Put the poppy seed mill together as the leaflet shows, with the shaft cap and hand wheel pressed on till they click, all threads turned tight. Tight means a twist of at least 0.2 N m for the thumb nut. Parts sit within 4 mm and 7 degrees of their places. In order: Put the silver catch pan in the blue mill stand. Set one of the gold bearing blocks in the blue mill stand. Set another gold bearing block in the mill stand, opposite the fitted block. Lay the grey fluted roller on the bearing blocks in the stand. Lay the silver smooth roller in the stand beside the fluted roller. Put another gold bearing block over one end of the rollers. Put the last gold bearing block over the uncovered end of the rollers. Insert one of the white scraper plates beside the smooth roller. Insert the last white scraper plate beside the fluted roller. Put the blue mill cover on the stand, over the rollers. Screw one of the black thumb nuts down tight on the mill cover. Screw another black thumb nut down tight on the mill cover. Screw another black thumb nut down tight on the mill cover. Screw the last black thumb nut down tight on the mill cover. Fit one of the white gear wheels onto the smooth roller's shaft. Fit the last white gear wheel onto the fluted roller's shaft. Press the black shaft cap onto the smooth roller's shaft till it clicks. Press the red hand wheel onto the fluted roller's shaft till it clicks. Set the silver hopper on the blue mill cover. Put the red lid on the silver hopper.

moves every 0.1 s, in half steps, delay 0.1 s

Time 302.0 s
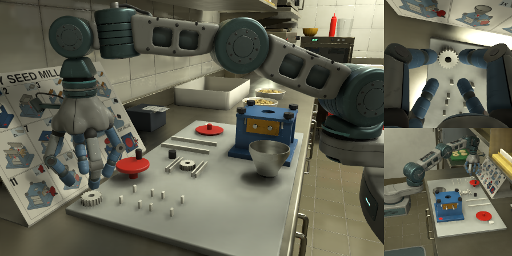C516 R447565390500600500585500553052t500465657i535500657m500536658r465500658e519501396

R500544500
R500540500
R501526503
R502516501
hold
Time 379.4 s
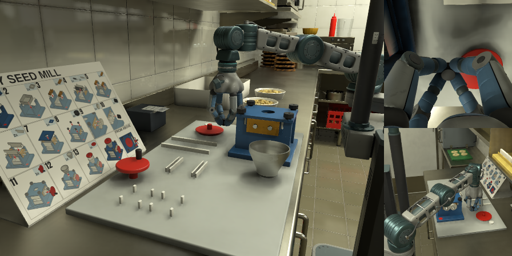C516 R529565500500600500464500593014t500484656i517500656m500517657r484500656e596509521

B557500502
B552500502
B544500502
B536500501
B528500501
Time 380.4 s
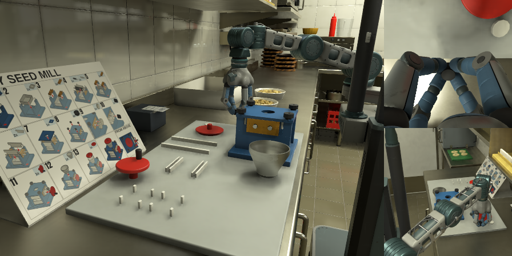C516 R541565528500600500463500593014t500484656i517500656m500517657r484500656e608509550

hold
hold
R505496492
R515490481
R527478463
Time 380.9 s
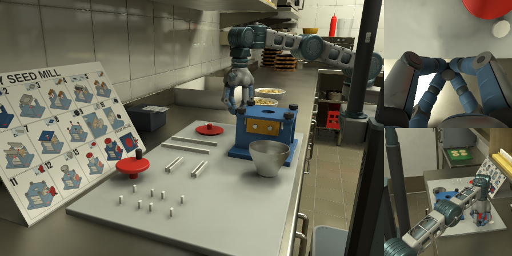C516 R542564526500600500464500593014t500484656i517500656m500517657r484500656e609508549

R536470445500502500500
R544464433497502501500
R549464429494502501500
R544470440487502506500m501466475r532500478
R536482456476502511500
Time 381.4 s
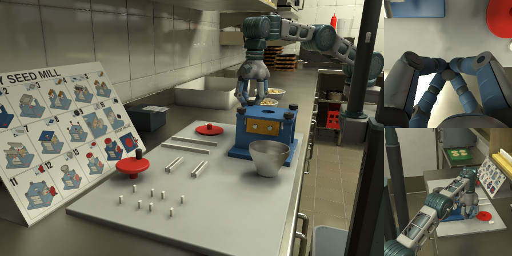C516 R553556509497600496465503594014t500484656i517500656m500517657r484500656e618497544

R526494474463500516500
R521502485454500520500
R517506492448500521500
R513508494445498522500e559510563
R513508494444498523500e554522557
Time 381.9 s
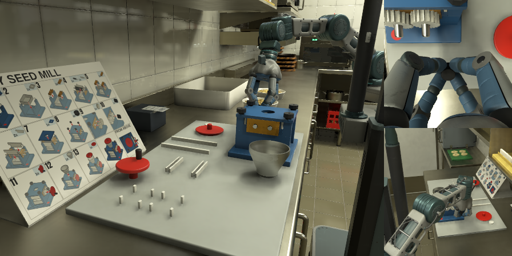C516 R557556504482591462463529588014t500484656i516500656m500517657r484500656e631491554

R513510494444498523500
R513510494445500522500
R510508495447500523500
R512508493446500524500
R512508493446500524500
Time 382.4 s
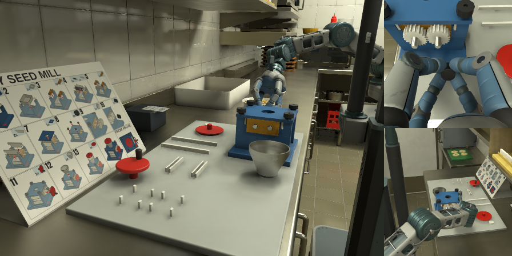C516 R560557500465554423451559564014t500484656i516500656m500517656r484500656e644499567

R512510493446500524500e495578526
R510508492447498523500
R508506491452500522500
R502506489459500519500
R500504486470500514500
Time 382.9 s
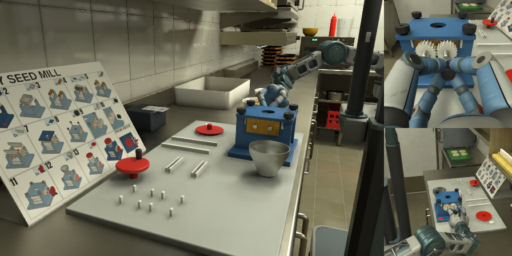C516 R562558497459514410440570538014t500484656i516500656m500516656r484500656e642515571

R497504483481500507500
R496502488490500505500
R495500492
R498500496
hold
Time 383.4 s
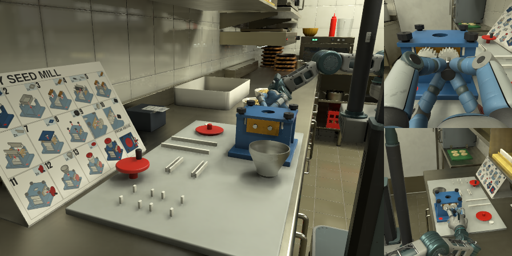C516 R561558494459500409436571529014t500484656i516500656m500516656r484500656e637524570

hold
hold
R498498499
R498496496
R494496491
R494498487
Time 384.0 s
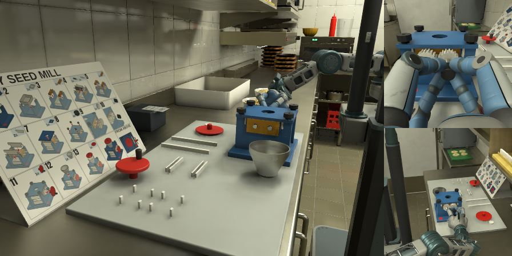C516 R561557493459500409436571529014t500484656i516500656m500516656r484500656e637524570

R494500487
R498500489
R499500494
hold
hold
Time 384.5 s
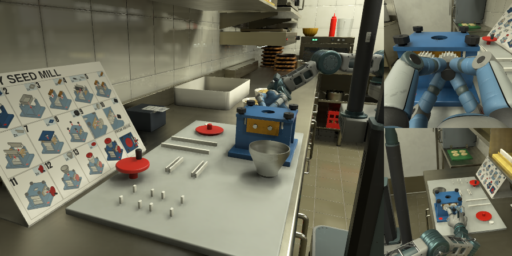C516 R560557491459500409436571529014t500484656i516500656m500516656r484500656e636524569

hold
hold
hold
hold
hold
hold
hold
hold
hold
hold
hold
hold
hold
Rt500520489i466500476m501466475
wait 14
R498500496
R495500490
R493500486
R494498484
R494498487
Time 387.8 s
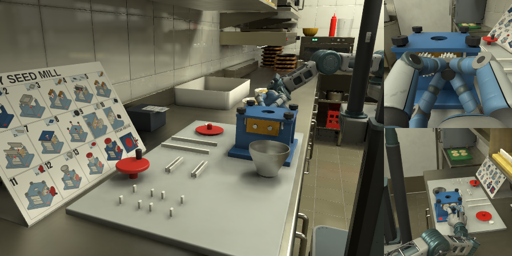C516 R559557489459500409436571529014t500484656i516500656m500516656r484500656e635524568

R494500487
R494500484
R494498484
R495498485
hold
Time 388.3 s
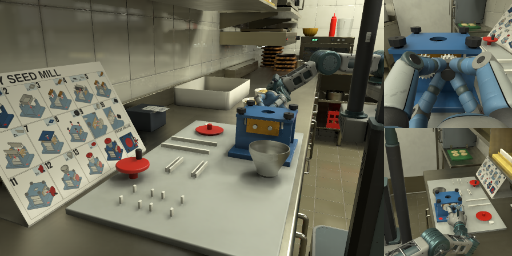C516 R558557488459500409436571529014t500484656i516500656m500516656r484500656e634524567

hold
R499498490
R501498496
R503498502e509504501
R506498509
R507498514
R506498513
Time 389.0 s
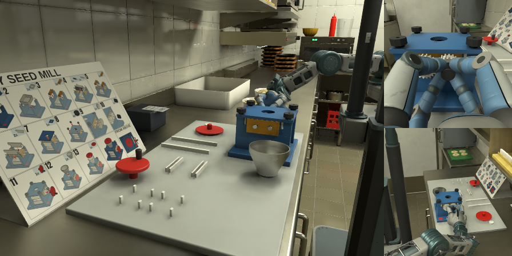C516 R559557488459500409436571529014t500484656i516500656m500516656r484500656e636524567

R503498509
hold
hold
hold
hold
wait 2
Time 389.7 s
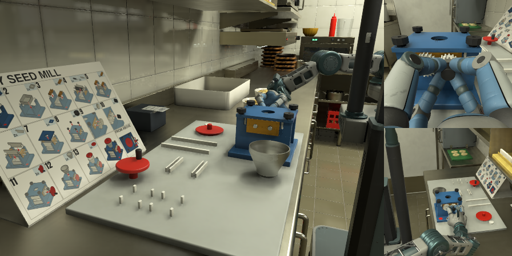C516 R559557489459500409436571529014t500484656i516500656m500516656r484500656e636524568

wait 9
R501498506
R499498502
R498498499
R497498498
R498498496i467499476m501466475r532499477
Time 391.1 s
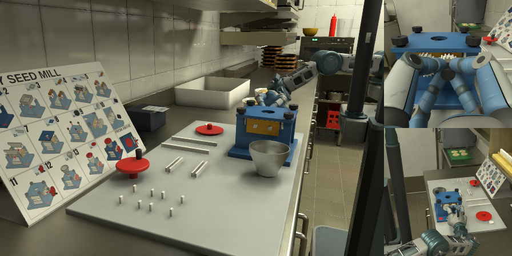C516 R559557489459500409436571529014t500484656i516500656m500516656r484500656e636524568

Ri467499476m501466475r532499477
R501498496i467499476m501466475r532499477
Ri467499477m501466476r532499478
Ri467499476m501466475r532499478
Ri467499476m501466475r532499478
Ri467499476m501466475r532499477
Ri467499477m501466476r532499478
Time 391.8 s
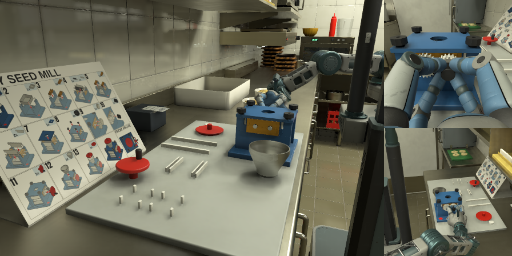C516 R559557489459500409436571529014t500484656i516500656m500516656r484500656e636524567

Ri467499477m501466476r532499478
Ri467499476m501466475r532499477
R500498500i467499476m501466475r532499477
Ri467499476m501466475r532499477
Ri467499477m501466476r532498478
Ri467499477m501466476r532498478
Ri467498476m501466475r532498477
Rt500517491i471499481m501470480r528499482
Rt500507496i487499493m500487493r513499493
Rt500499500i501500500m500501500r499500500
Rt500497500i503500500m500503500r497500500
Rt500495500i504500500m500504500r496500500
Rt500493500i506500500m500506500r494500500
Rt500494501i506500501m500506500r493500500
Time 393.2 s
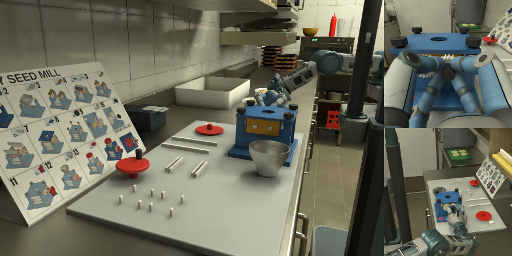C516 R559557489459500409436571529024t500478656i521500657m500521657r479500657e635524567

R500502500r496500501
Rm500502501
R501500503
R503500509
R509500520
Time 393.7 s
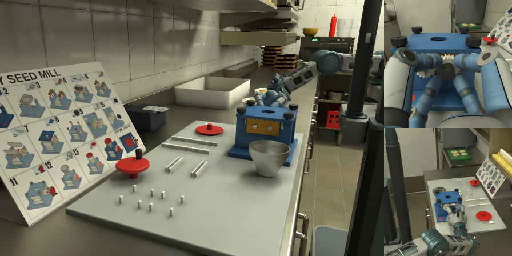C516 R559557489459500409436571529032t500475657i525500657m500526658r475500658e635524567

R513500528
R513500528
R510500521500500500500
R506500513
hold
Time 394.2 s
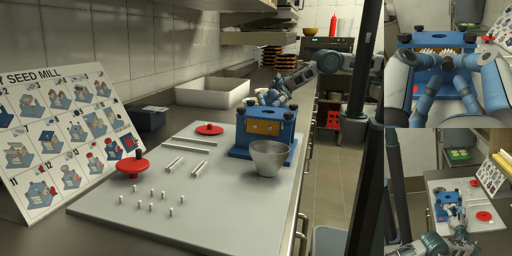C516 R562557495458500409436571530032t500475657i525500657m500526658r475500658e638524571

hold
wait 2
R502500504t500496500i504500500m500503500r497500500
R503500509504500498500t500484500i516500500m500515500r485500500
R505498515510500495500t500473500i527500500m500527500r473500500
R503496517519500493500t500471500i530500500m500529500r470500500
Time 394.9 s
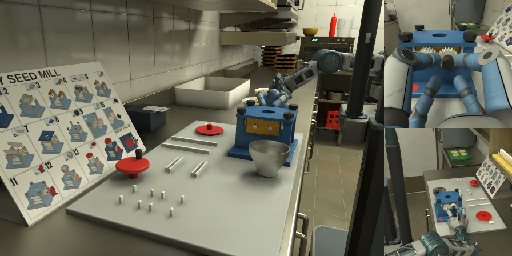C516 R562557497458502409436571531048t500466657i533500658m500533658r468500658e639521572

R501496517530500486500t500481500m500521499
R496494517541498481500e522432495
R491492513548498478500
R489492510550500478500
R489492510553502477500
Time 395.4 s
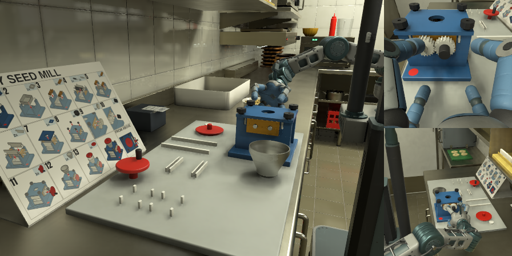C516 R562557501462532414445567550097t500442658i558500658m500558657r442500658e643508571

R489492510553500477500
R487490508553500477500
R486490507553500477500
R487490506553500477500
R487490506553500477500
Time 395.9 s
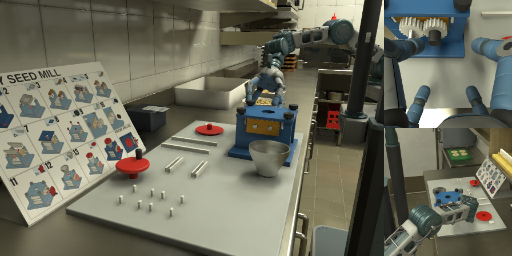C516 R559556504473575439457547577098t500442658i559500658m500558657r442500658e640494564

R485492505554500476500e441494447
R485492505553500477500e433504437
R485492509550500478500
R484494518546500480500
R477494535536500485500
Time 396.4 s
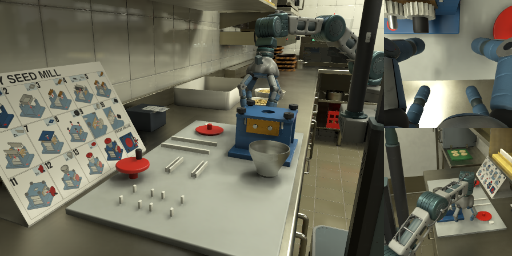C516 R556555508492598480464516592098t500442658i559500658m500558657r442500658e625491551

R470496557525498490500
R462498580
R458502594506498499500
R456502600
R456500600502498501500
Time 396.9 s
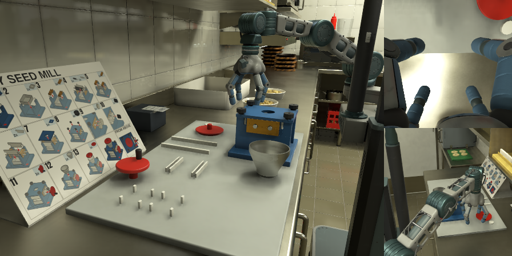C516 R547554528500600499464501593098t500442658i559500658m500558657r442500658e613496552

R456500600502496501500
R455500602
R455500602
R457498599
R461498589502498501500
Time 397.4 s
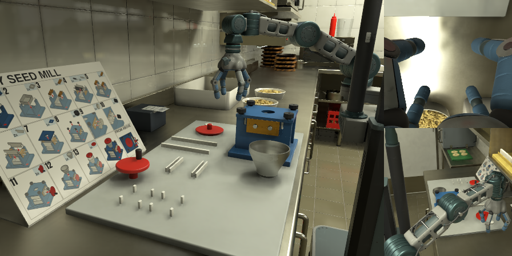C516 R537554553501600500462501593098t500442658i559500658m500558657r442500658e606497560

R465498575
R473498552
R484498532
R490496515
hold
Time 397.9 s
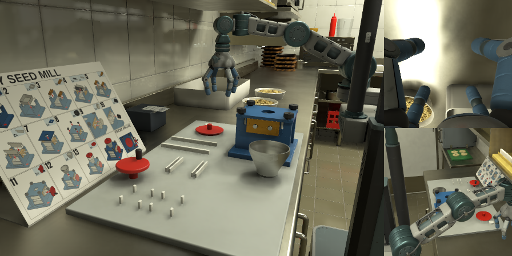C516 R530554570500600500461500592098t500442658i559500658m500558657r442500658e600497561

hold
hold
R500500500
hold
B499500500
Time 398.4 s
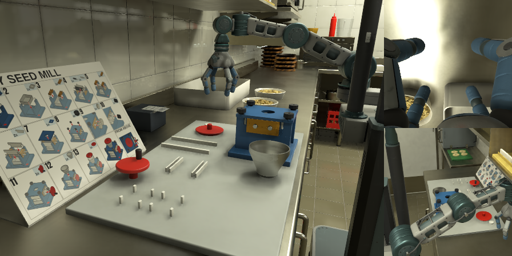C516 R529554571500600500462500592098t500442658i559500658m500558657r442500658e599498561

B494500500
B487500500
B481500500
B474500500
B468500499
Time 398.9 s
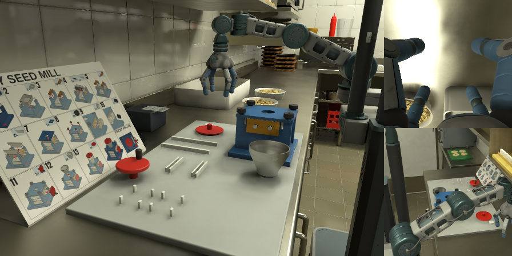C516 R527554565500600500461500592098t500442658i559500658m500558657r442500658e596498553

B462500499
B457500499
B451500499
B446500498
B442500498
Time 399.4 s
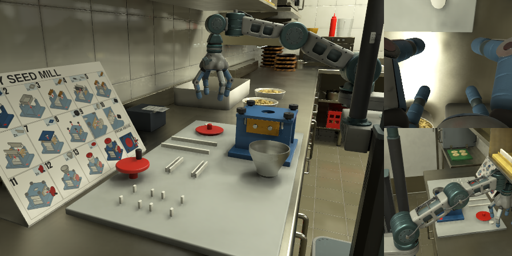C516 R518554543500600500462500592098t500442658i559500658m500558657r442500658e587498531

B439500498
B436500498
B433500498
B431500498
B430500498
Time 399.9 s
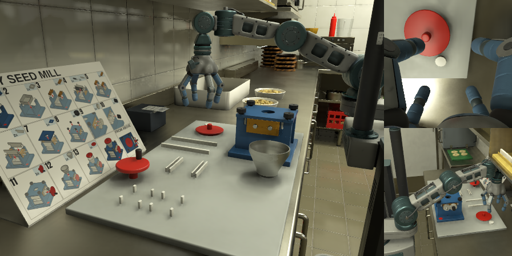C516 R505554511500600500462500593098t500442658i559500658m500558657r442500658e573498498

B429500498
B428500498
B429500498
B431500498
B433500498
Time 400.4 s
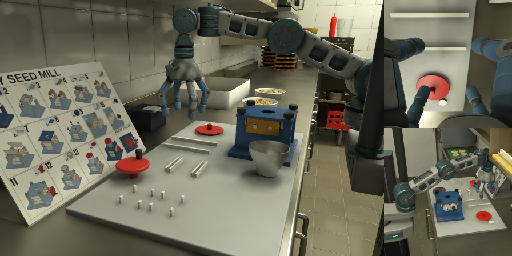C516 R490554476500600500463500593098t500442658i559500658m500558657r442500658e558498462

B435500498
B437500499
B441500499
B446500499
B450500498
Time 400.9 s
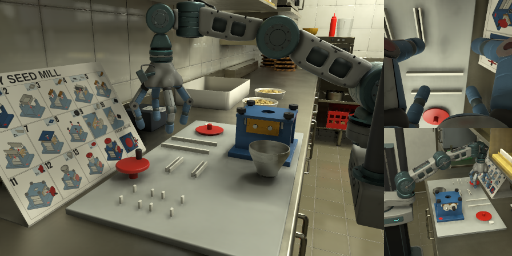C516 R476554445500600501463500593098t500442658i559500658m500558657r442500658e545499431

B455500498
B461500499
B467500500
B472500499
B478500499
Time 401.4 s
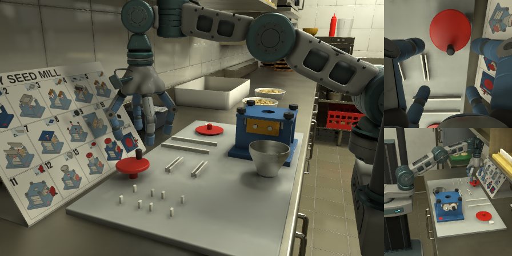C516 R468554425500600500464500593098t500442658i559500658m500558657r442500658e537499413

B485500500
B493500500
hold
hold
hold
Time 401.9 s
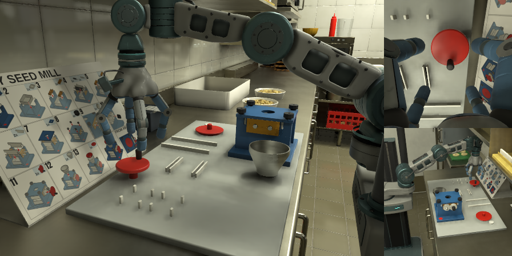C516 R466554421500600500464500593098t500442658i559500658m500558657r442500658e536499409

hold
R498504496
R494512494500498500500
R490524489500496500500
R490536486
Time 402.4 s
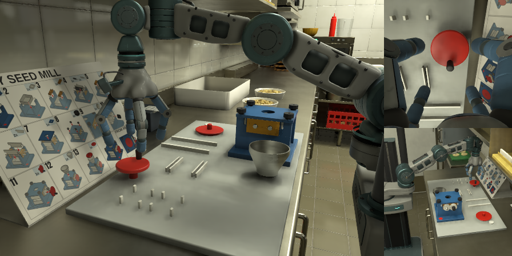C516 R465555420500600500464500593098t500442658i559500658m500558657r442500658e535500409

R492548490500498500500
R496552495
R500548500
R502538501
R500524500
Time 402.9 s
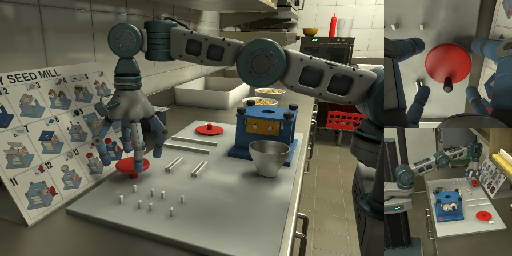C516 R463567418500600501462500592098t500442658i559500658m500558657r442500658e533511411

R500514500
hold
hold
hold
hold
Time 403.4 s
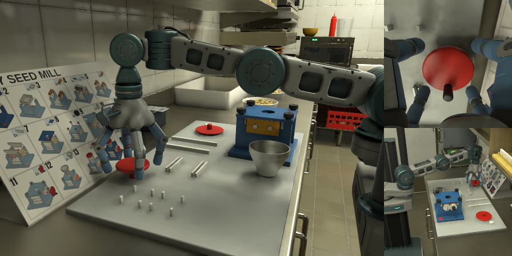C516 R463570418500600500462500592098t500442658i559500658m500558657r442500658e533515412

hold
Rt500505500i495500500m500495500r505500500
hold
Rt500505500i495500500m500495500
Rt500505500i495500500m500495500r505500500
Rt500505500i495500500m500495500r505500500
Rt500505500i495500500m500495500r505500500
Rt500505500i495500500m500495500r506500500
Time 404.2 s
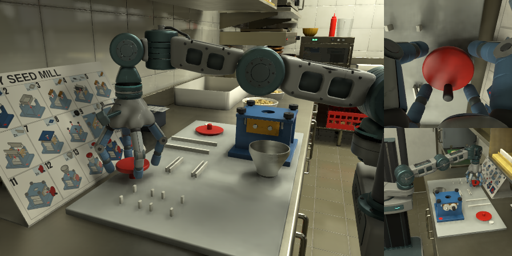C516 R463570418500600500462500592082t500450658i551500658m500551657r449500658e533515412

Rt500505500i495500500m500495500r506500500
Rt500500499i495500500m500495500r506500500
R500500500t500499500i500500499m500501500r502500500
Rt500512497i482500496m500483496r517500495
Rt500525493i465500488m500466488r534500487
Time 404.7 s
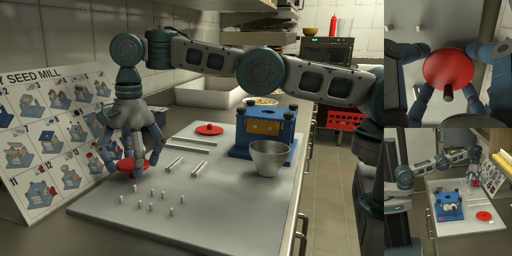C516 R463570418500600500462500592074t500454657i547500657m500547657r455500658e533515412

Rt500532488i453500479m500454479r547500478
R501494498
R502488497
R512478486
R520472473499502502500
R539472447498502499500
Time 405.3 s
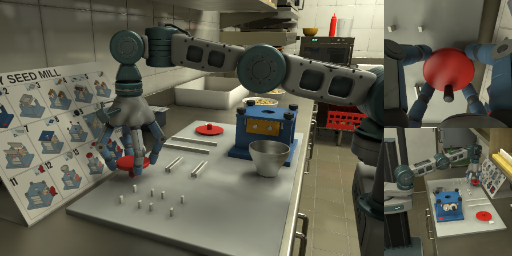C516 R464567417500600501463499593072t500455656i547500657m500546657r456500657e536511412

R549470429498504499500
R551478429498504499500
R549484436500504500500
R538490453
R524496470498502499500
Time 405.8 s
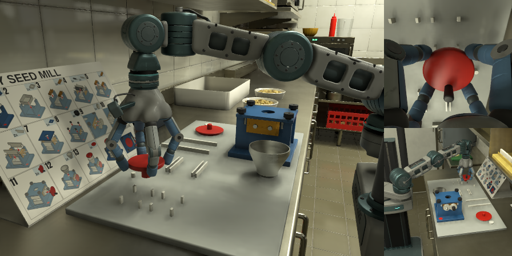C516 R476562400499600501465499594072t500455656i547500657m500546657r456500657e546507408

R510498488
hold
hold
hold
R501500498
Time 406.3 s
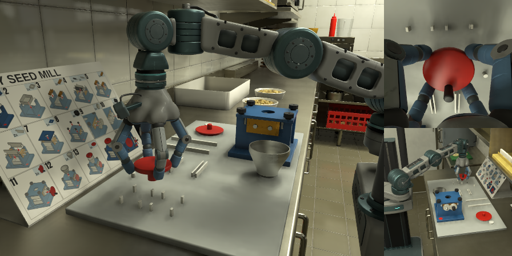C516 R478561397500600500466500594072t500455656i547500657m500546657r456500657e548505408

B503500499
B509500500
B516500500
B522500501
B528500501
